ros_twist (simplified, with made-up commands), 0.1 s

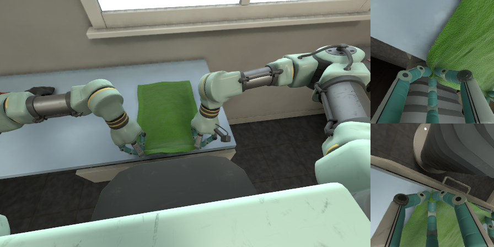R 331 -98 860, -23 16 -96, 8 99 14, 6, tips 0 -13 145, 8 3 143, -10 5 143. L 330 125 861, -24 -15 -96, 86 -48 -14, 6, tips 0 15 144, 9 -3 144, -7 -3 143. Base. Head -8 56. Camera 96 -10 1366, 55 -8 -83, -14 -99 0

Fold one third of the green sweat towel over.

right_twist: {linear: {x: -0.097, y: 0.002, z: 0.011}, angular: {x: 0.10, y: 0.47, z: -0.53}}
right_gripper: {position: 0.002}
right_thumb: {thumb_x: 0.000, thumb_y: 0.000, thumb_z: 0.000}
right_index: {index_x: 0.000, index_y: 0.000, index_z: 0.000}
right_middle: {middle_x: 0.000, middle_y: 0.000, middle_z: 0.000}
left_twist: {linear: {x: -0.095, y: 0.002, z: 0.010}, angular: {x: -0.12, y: 0.46, z: 0.51}}
left_gripper: {position: 0.003}
left_thumb: {thumb_x: 0.000, thumb_y: 0.000, thumb_z: 0.000}
left_index: {index_x: 0.000, index_y: 0.000, index_z: 0.000}
left_middle: {middle_x: 0.000, middle_y: 0.000, middle_z: 0.000}
cmd_vel: {linear: {x: 0.000, y: 0.000}, angular: {z: 0.00}}
head: {pan: 0.00, tilt: 0.00}
